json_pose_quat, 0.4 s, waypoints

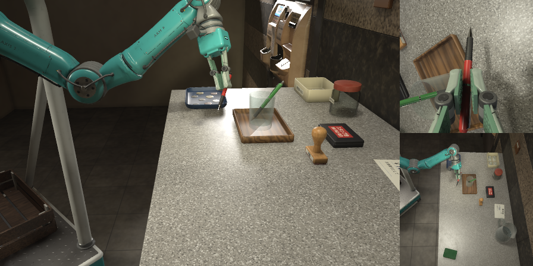R 904 450 126, 47 -21 -86, -87 -30 -40, 9. Camera 1429 -182 360, -63 65 -41, 72 69 -2
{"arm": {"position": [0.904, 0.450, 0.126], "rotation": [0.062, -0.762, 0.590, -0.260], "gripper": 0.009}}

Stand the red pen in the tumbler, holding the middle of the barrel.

{"arm": {"position": [0.946, 0.482, 0.183], "rotation": [0.195, -0.614, 0.759, -0.089], "gripper": 0.000}}
